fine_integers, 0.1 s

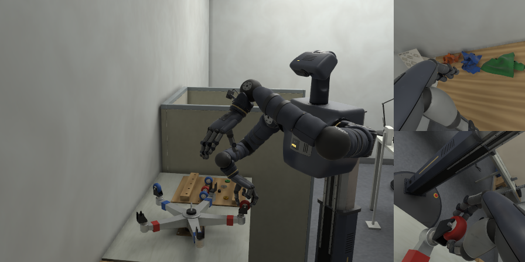R 242 -204 904, 12 19 -97, -83 56 1, 40, tips 14 18 124, 25 74 126, 5 73 125, -10 43 56, -22 42 50. L 546 96 1280, 0 0 -100, -100 0 0, 96, tips 15 12 123, 21 -106 124, 4 -106 125, -13 -107 122, -28 -104 102. Base. Camera 1134 1150 1672, -42 -87 -26, -90 43 0
24248,-20406,90365,-13851,25914,1659,4036,1382,1831,12402,2542,7406,12554,539,7327,12483,-1000,4330,5561,-2191,4167,5037,54589,9555,127986,22213,-22210,-3,9600,1510,1199,12309,2107,-10566,12423,400,-10620,12530,-1252,-10689,12155,-2813,-10438,10221,0,0,0

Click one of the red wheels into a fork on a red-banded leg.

24258,-20512,89554,-13843,25913,1644,2579,1638,4819,11605,2193,5854,12165,591,5888,12072,-1012,4355,5550,-2135,4126,5068,54600,9537,127960,22213,-22209,-2,9600,1510,1199,12309,2107,-10566,12423,400,-10620,12529,-1252,-10689,12155,-2813,-10438,10221,8,-4,4
